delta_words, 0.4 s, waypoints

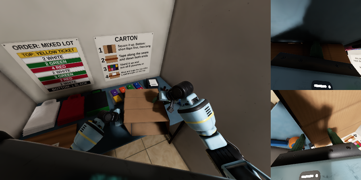R 162 460 399, -28 88 39, -96 -29 -4, 76. L -55 633 386, 63 68 36, -26 -24 93, 0. Base. Head 9 41. Camera 649, 0 66 75, 100 0 0

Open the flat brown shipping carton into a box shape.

R left 35 down 16 near 2 tipaway 0 close 1 L left 44 up 36 near 1 tipright 4 B500500500 E501500
